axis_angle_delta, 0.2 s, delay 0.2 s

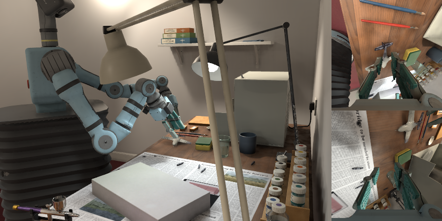R 462 -213 122, 57 15 -81, 63 56 54, 39. L 555 26 72, 10 -51 -85, 77 -50 39, 23. Camera 23 -1297 462, 34 92 -22, 94 -35 -3

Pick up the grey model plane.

right position: 0.0 0.0 -1.1
left position: -0.1 -0.1 -1.1; rotation: 0.25 0.68 -0.69 0.1
